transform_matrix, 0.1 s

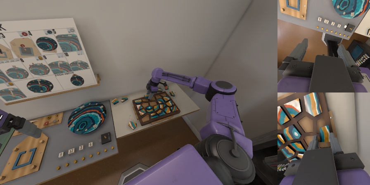R 542 -329 62, 3 20 -98, 98 -22 -1, 37. L 373 276 312, 0 0 -100, 0 -100 0, 94. Base. Camera 123 -34 630, 62 -30 -72, -43 -90 0
right matrix: 0.216 0.976 0.034 0.542 0.955 -0.219 0.200 -0.329 0.202 -0.011 -0.979 0.062; gripper: 0.037
left matrix: 1.000 0.000 0.000 0.373 0.000 -1.000 0.000 0.276 0.000 0.000 -1.000 0.312; gripper: 0.094
base: 0.000 0.000 0.000

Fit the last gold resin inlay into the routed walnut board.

right matrix: 0.107 0.994 0.027 0.540 0.968 -0.110 0.224 -0.312 0.225 0.002 -0.974 0.057; gripper: 0.028
left matrix: 1.000 0.000 0.001 0.373 0.000 -1.000 0.000 0.276 0.001 0.000 -1.000 0.312
base: 0.000 0.000 0.001
